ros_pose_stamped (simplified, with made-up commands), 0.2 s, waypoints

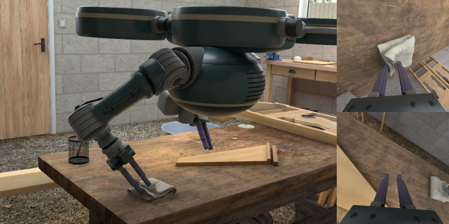R 160 -226 819, -56 20 -81, -7 96 28, 22. L 167 115 756, -47 -40 -79, -12 -86 50, 25. Camera -660 1008 1253, 62 -75 -20, -77 -64 4
right_pose: {position: {x: 0.1601, y: -0.2262, z: 0.8192}, orientation: {x: 0.073, y: -0.948, z: -0.127, w: 0.284}}
right_gripper: {position: 0.0221}
left_pose: {position: {x: 0.1673, y: 0.1155, z: 0.7562}, orientation: {x: 0.938, y: -0.119, z: -0.220, w: 0.240}}
left_gripper: {position: 0.0249}

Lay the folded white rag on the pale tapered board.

right_pose: {position: {x: 0.1604, y: -0.2237, z: 0.8187}, orientation: {x: 0.093, y: -0.947, z: -0.132, w: 0.279}}
left_pose: {position: {x: 0.1686, y: 0.1162, z: 0.7587}, orientation: {x: 0.938, y: -0.119, z: -0.220, w: 0.240}}
